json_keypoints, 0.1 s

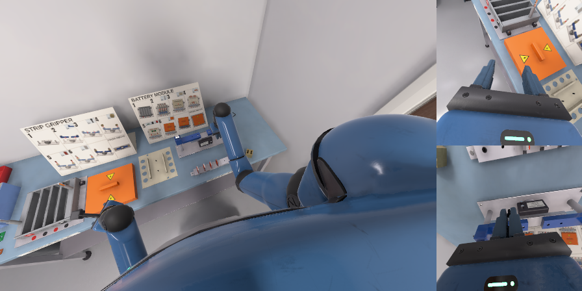R 562 -238 140, 16 0 -99, -2 100 -1, 8. L 364 352 180, 43 61 -67, 82 -57 0, 59. Base. Camera 94 -28 809, 51 -22 -83, -41 -91 0
{"right": {"points": [542.8, -237.7, 258.7, 562.1, -252.3, 140.3, 561.5, -223.9, 140.1]}, "left": {"points": [312.9, 279.3, 260.9, 396.5, 329.5, 180.6, 331.7, 374.7, 180.3]}, "base": [0.0, 0.0, 0.000]}

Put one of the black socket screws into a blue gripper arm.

{"right": {"points": [593.3, -243.7, 267.5, 607.2, -250.0, 148.1, 600.5, -231.2, 148.0]}, "left": {"points": [313.3, 279.2, 260.8, 396.9, 329.4, 180.5, 332.0, 374.7, 180.1]}}
